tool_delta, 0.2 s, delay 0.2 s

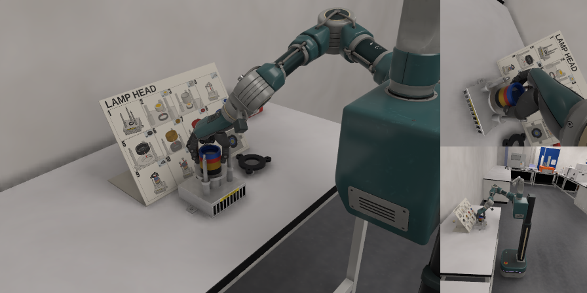R -45 517 884, -2 98 17, -99 -4 15, 48, tips 15 14 124, 24 78 125, 6 78 125, -10 40 63, -21 39 57. Base. Camera 643, -2 48 88, 100 4 0

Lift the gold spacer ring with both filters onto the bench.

R493503453500500500485t501521496i499489498m500488497r500500496l500500497 B500500500
